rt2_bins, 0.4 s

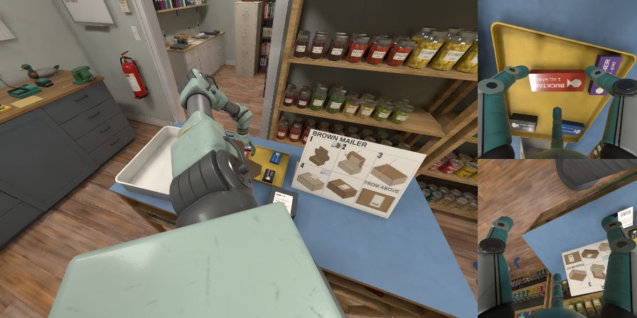R 453 -31 424, 0 0 -100, 0 100 0, 142, tips 0 -82 147, 71 41 147, -71 41 147. L 233 691 61, -1 0 -100, -8 100 0, 99, tips 0 57 147, 50 -29 147, -50 -29 147. Base. Head 75 47. Camera 48 81 699, 18 66 -73, 96 -27 0

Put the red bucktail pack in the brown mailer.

0 127 128 128 128 128 128 0 128 128 128 128 128 128 128 128 128 129 129 113 127 127 128 91 128 123 128 125 130 128 131 130 128 128 128 128 128 128
